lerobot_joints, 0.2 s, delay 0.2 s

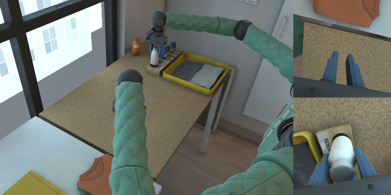R joints 87 46 -81 89 87 -97 133, 870 -297 893, 0 -1 -100, 100 0 0, 45. L joints 104 69 -94 124 100 -95 -34, 617 344 952, 0 0 -100, 100 0 0, 16. Torso joints 509. Base. Camera 225 941 1661, 38 -69 -62, -85 -52 6
{"right_j1.pos": 87.4, "right_j2.pos": 46.1, "right_j3.pos": -80.7, "right_j4.pos": 89.2, "right_j5.pos": 87.4, "right_j6.pos": -97.1, "right_j7.pos": 132.6, "right_grip.pos": 41, "left_j1.pos": 104.5, "left_j2.pos": 68.6, "left_j3.pos": -93.7, "left_j4.pos": 123.7, "left_j5.pos": 99.6, "left_j6.pos": -94.8, "left_j7.pos": -34.3, "left_grip.pos": 15, "t1.pos": 508.9, "forward.pos": 0.0, "left.pos": 0.0, "turn_left.pos": 0.0}

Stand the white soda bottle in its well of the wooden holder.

{"right_j1.pos": 87.0, "right_j2.pos": 46.4, "right_j3.pos": -80.6, "right_j4.pos": 89.6, "right_j5.pos": 87.5, "right_j6.pos": -96.6, "right_j7.pos": 132.6, "right_grip.pos": 37, "left_j1.pos": 104.5, "left_j2.pos": 68.6, "left_j3.pos": -93.7, "left_j4.pos": 123.7, "left_j5.pos": 99.6, "left_j6.pos": -94.8, "left_j7.pos": -34.3, "left_grip.pos": 15, "t1.pos": 509.0, "forward.pos": 0.0, "left.pos": 0.0, "turn_left.pos": 0.0}
